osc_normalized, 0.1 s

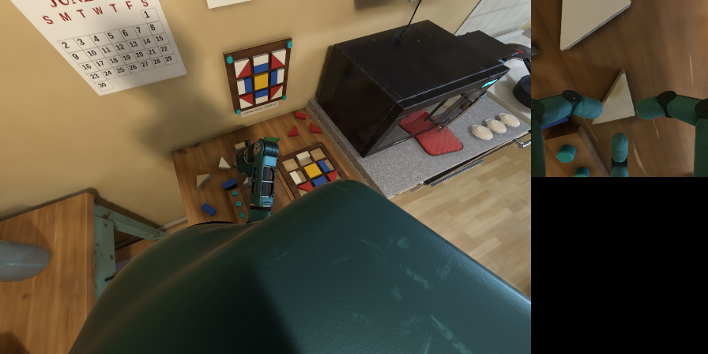R 378 -272 32, 0 0 -100, -94 -33 0, 40, tips 0 -29 136, 24 14 136, -24 14 136. Base. Head -46 62. Camera 74 -46 742, 32 -33 -89, -72 -69 0

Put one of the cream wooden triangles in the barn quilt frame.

[0.001, 0.000, -0.022, 0.000, 0.000, 0.000, 0.46, 0.000, 0.000, 0.000, 0.000, 0.000, 0.000, 0.000, 0.000, 0.000, 0.000, 0.000, 0.000, 0.000, 0.000]
